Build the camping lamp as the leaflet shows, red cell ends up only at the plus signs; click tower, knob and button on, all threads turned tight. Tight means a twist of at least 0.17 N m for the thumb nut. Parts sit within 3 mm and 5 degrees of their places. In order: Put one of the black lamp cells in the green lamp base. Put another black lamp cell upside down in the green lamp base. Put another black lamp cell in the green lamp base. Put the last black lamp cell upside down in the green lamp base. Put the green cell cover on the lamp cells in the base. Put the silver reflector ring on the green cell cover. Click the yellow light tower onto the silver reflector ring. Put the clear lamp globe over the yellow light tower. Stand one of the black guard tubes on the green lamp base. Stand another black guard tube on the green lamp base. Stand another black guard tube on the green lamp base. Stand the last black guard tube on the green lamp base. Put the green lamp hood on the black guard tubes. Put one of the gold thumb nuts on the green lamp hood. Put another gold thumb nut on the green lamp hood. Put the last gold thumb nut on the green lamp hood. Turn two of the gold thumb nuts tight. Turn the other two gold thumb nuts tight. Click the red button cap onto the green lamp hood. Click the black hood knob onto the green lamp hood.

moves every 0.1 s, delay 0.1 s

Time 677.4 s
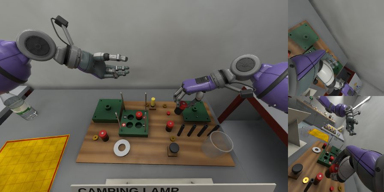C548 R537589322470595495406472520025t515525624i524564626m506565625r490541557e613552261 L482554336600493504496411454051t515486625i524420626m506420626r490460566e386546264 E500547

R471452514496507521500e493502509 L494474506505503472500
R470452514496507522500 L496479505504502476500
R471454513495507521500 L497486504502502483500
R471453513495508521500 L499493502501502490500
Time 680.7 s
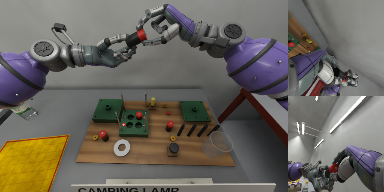C548 R500533338409542500463422550025t516524624i524564626m506565625r490543556e600557276 L489540337589455498460423451026t515475624i524435626m506434625r490459562e391556267 E500547

Rt500505499i500497499m500498499 Lr500500497
Rt500499500i500501500m500501500
Rt500499500m500501500 Lr500499497
Rt500499500i499502500m500502500
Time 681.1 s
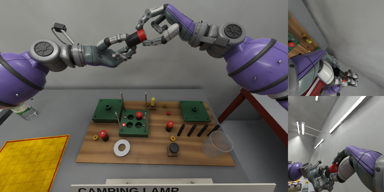C548 R500533338409542500463422550028t516522625i525566626m506566625r490543556e600557276 L489540337589455498460423451026t515475624i525435625m506434625r490459559e391556267 E500547

Rt500498500i500503500m500503500
Rt500495500i500507500m500507500r500499502 Lr500499499
Rt500490500i500513500m500511500r500499505
Rt499492500m500510500r500499505
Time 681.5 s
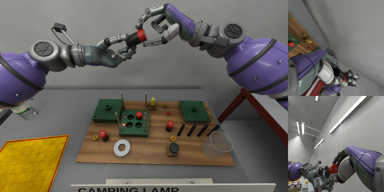C548 R500533338409542500464422550038t516519625i524571626m506572625r490542557e600557275 L489540337589455498460423451025t515475624i525435625m506434625r490458556e391556267 E500547

Rt499496500r500499506
Rt499500500r500499505
Rr500499504
hold
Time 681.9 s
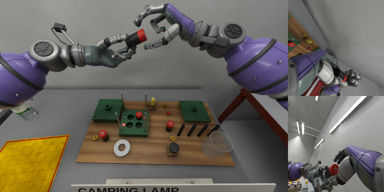C548 R500533338409542500464422550052t515513625i524580626m507580625r490541564e600557275 L489540337589455498460423451025t515475624i525435625m506434625r490458556e391556267 E500547

R501499500
R503498500
R512494500e503503496
R522493499501500499500
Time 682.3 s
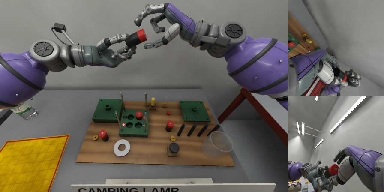C548 R501533338409542500463422550051t515513625i524580626m506580625r490540566e600557275 L489540337589455498460423451025t515475624i525435625m506434625r490458556e391556267 E500547

R527508495502498493500
R525527491503495486500 L500500500502501500500
R520543488504493481500 L500506499510506502500
R516552486505492478500 L501512498518511504500
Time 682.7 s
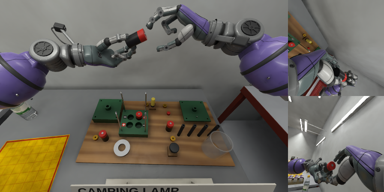C548 R512539335416554498451426546051t515514625i524580626m506580625r490540566e605557270 L489540337590456496460424449025t515475624i525435625m506434625r490458556e392558267 E500547

R515556486505492477500e509495492 L502516498524515505500
R515557486505492477500e508493493 L502517497527517506500e519514514
R514557485505491476500 L503518496529518506500e520510516
R513557484505491476500 L503517495530518506500
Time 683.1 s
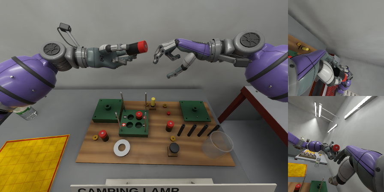C548 R519566328442581495422446532051t515513625i524580626m506580625r490540566e608555266 L489548334587473458451444433025t515475624i525435625m506434625r490458556e400564273 E500547

R513557485504492476500 L503517495529517506500t502487497i498508498m500506498r500499499
R514557485505492476500 L503516494529517506500
R513556485505492477500 L504516494528517506500
R513557484505492477500e500500500 L504516494529518507500
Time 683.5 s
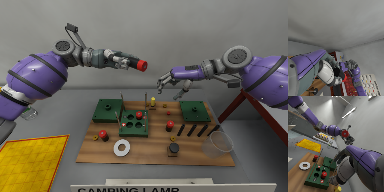C548 R526588322469595495407470521051t515513625i524580626m506580625r490540566e609556265 L490555331576499435439466429026t516475624i524435626m506434625r490457555e408565280 E500547

R512554486505493479500e499501501 L504515493529517507500
R511552488504494481500e497505501 L504515492529517506500
R506545491502496488500e495510501 L504516492528517506500
R502536496501498494500e495510501 L504516492528518507500
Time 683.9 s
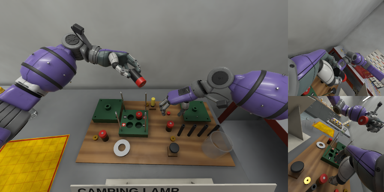C548 R531611317497600499401497511051t515513625i524580626m506580625r490540566e608558266 L491563328557535426424488436026t516475624i524435626m506434625r490457555e414563285 E500547

R501520499 L504516491528518507500
L505515490529518506500
R500500500 L504516490529517506500
L504517489528517507500e498496501
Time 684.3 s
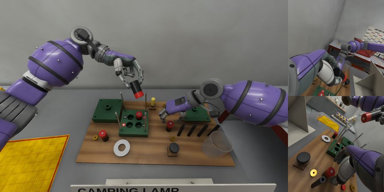C548 R532618317500600500400500510051t515513625i524580626m506580625r490540566e607560266 L492572324534569436410503456026t516475624i524435626m506434625r490457555e416561286 E500547

L504517489528517507500e496496499
L504517489529518506500e495498498
L503519488529518506500
L503522488528517506500
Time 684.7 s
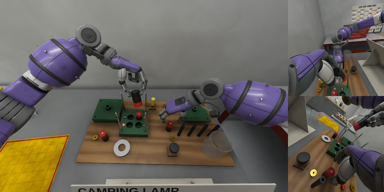C548 R532618317500600500400500510051t515513625i524580626m506580625r490540566e607560266 L492580321513592464402507483026t516475625i524435626m506434625r490457555e414561286 E500547

L503526489526516506500
L502531490522514505500
L501532493514509503500
L500531497506504501500
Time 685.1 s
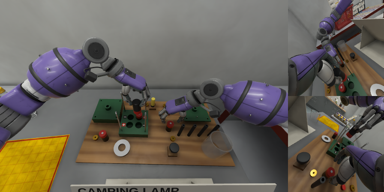C548 R532618317500600500400500510051t515513625i524580626m506580625r490540566e607560266 L493592318501600497400501506026t516475625i524435626m506434625r490457555e411565282 E500547

L500529499502501500500
L500528500
L500528500t500487497
L501528500
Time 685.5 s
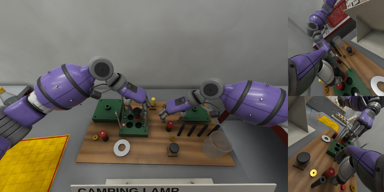C548 R532618317500600500400500510051t515513625i524580626m506580625r490540566e607560266 L493605318501600500400501508026t516475625i524435626m506434625r490457555e411570279 E500547

L501526500
L500525500
L499515500
hold
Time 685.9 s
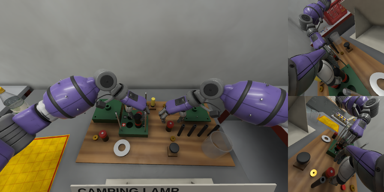C548 R532618317500600500400500510051t515513625i524580626m506580625r490540566e607560266 L493615318501600500400501508026t515475624i524435626m506434625r490457555e412574277 E500547

L500499500
hold
hold
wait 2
R500508499t500505500i500494500m500495500 L501502500500500501500
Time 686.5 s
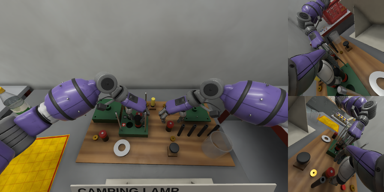C548 R532618317500600500400500510051t515513625i524580626m506580625r490540566e607560266 L493616318501600500400501508026t515475624i524435626m506434625r490457555e412574277 E500547

R501516499501499500500 L502504500500500502500
R501520500t500505500i500494500m500495500 L502505500499500502500
R501518500t500505500i500493500m500495500 L501504500
R500512500t500505500i500493500m500495500 L501504499
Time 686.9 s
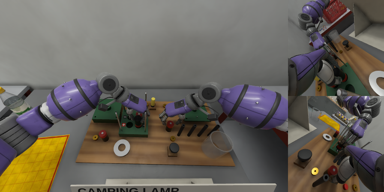C548 R532624317500600501400500509040t515519625i524573626m506574625r490540566e606563265 L493617318498600499400499508026t515475624i524435626m506434625r490457555e413575277 E500547

Rt500505500i500493500m500495500 L500505499
Rt500505500i500493500m500495500 L500508500
Rt500505500i500493500m500495500 L500512500e500501499
Rt500501499i499498499m500495500 L500514500
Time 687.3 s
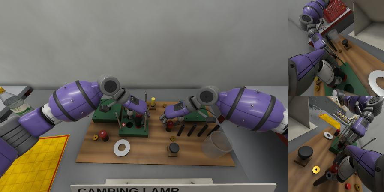C548 R532627316500600500400500509029t515523625i524566626m506568625r490540566e606563265 L494620318499600499400499508026t515475624i524435626m506434625r490457555e414576277 E500547

R501500500t500504499i499496499m500499500 L500512500
Rt501511498i499493498m500497499r500500499 L500508500
Rt501517496i499490497m500495497r500500497
Rt501515497i499491498
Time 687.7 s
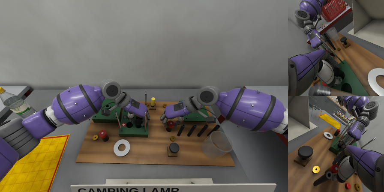C548 R532627316500600501400500509027t515524625i524564626m506566626r490540565e606563265 L494625318498600499400499508026t515475624i524435626m506434625r490457555e414576276 E500547

Rr500500497
Rt502514497r500500497
hold
Rr500500497 Lt500490498i499506499m500504499
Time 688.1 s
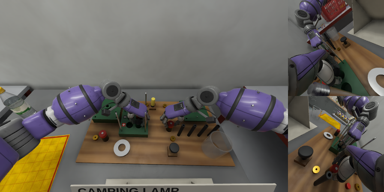C548 R532627316500600501400500509026t514524625i525564626m507566625r490541561e606563265 L494625318498600499400499508026t515475624i524435626m506434625r490457555e414577276 E500547

Lt500497500i500502500m500502500
Rt503514497r500501497 L500499500t500501500i500499500m500499500
Lt500501500
Lt500501500i500498500m500498500
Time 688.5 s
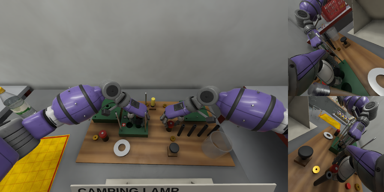C548 R532627316500600501400500509026t515524625i525564626m507566625r490541558e606563265 L494624318498600499400499508029t515477625i524434626m506433626r490457555e414576276 E500547

Rt502515496i498491497r500501499 Lt500502500i500498500m500498500
Lt500505500i500493500m500494500r500501502
Lt500510499i500488499m500489499r500501505
Rt502516496r500501499 Lt500507499r500501505
